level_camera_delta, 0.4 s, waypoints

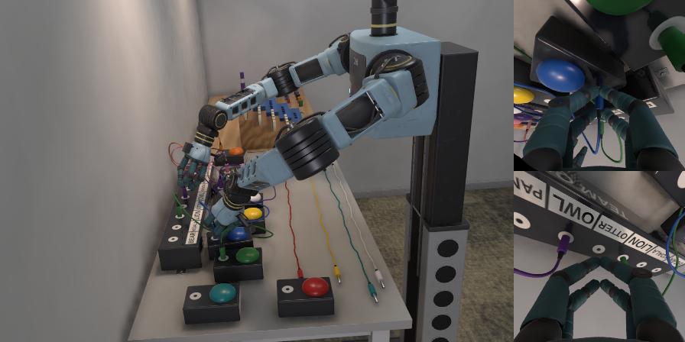R -261 566 1312, -44 85 -27, 51 -1 -86, 0, tips 19 -6 130, 19 8 130, -19 8 130, -19 -7 129. L -156 626 1122, -41 81 42, -70 1 -71, 0, tips 19 6 131, 19 -7 131, -19 -10 132, -19 9 131. Base. Camera 705, -3 38 92, 100 8 0

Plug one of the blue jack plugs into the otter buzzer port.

R498493502502498499500t500497500i500501500m500503500r500497500 L507487493498500498520t500514500i500487500m500492499r500509500 B500500500
